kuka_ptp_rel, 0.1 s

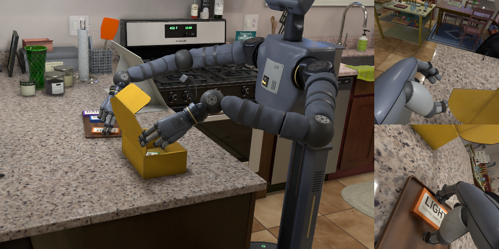R joints 71 42 -81 58 113 -46 -80, 698 -278 20, 34 -6 -94, 30 95 5, 67, tips 14 5 124, 24 86 125, 6 88 125, -10 40 66, -21 39 59. L joints 66 55 -61 98 48 -52 95, 681 250 189, 39 -59 -71, -83 -55 0, 43, tips 15 -18 124, 24 -75 126, 6 -76 125, -10 -40 66, -21 -39 60. Torso joints 756. Base. Camera 1084 1507 735, -36 -86 -35, -93 36 6

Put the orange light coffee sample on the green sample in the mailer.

R: PTP_REL {A1 0.01, A2 0.03, A3 -0.01, A4 0.05, A5 -0.01, A6 0.01, A7 0.03}
R: GRIP(47.3)
R: SET_thumb({thumb_x 1.0, thumb_y 4.1, thumb_z -1.0})
R: SET_index({index_x -1.0, index_y -3.0, index_z -0.3})
R: SET_middle({middle_x 0.0, middle_y -1.6, middle_z -0.6})
L: GRIP(42.7)
